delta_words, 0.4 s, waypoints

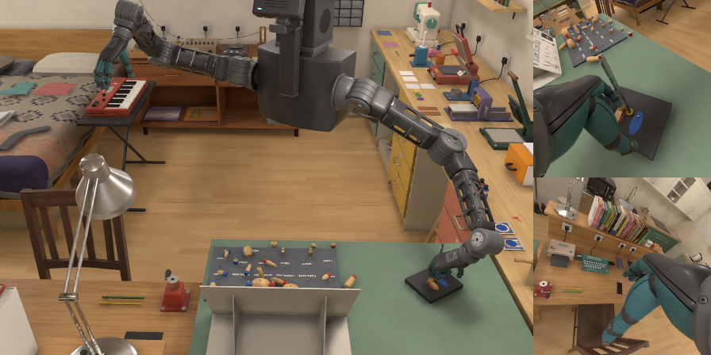R -488 577 1558, 0 100 0, -52 0 -85, 96, tips 15 -12 123, 21 106 124, 4 106 125, -13 107 122. L 581 1118 1218, 20 96 22, 97 -16 -19, 47, tips 15 -4 124, 15 -90 125, 6 -44 75, -10 -40 66. Base. Camera 1186, 0 52 85, 100 0 0

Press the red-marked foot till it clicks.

L down 10 near 1 tipaway 0 open 1t500500500i500500500m500500500r500501500 B500500500
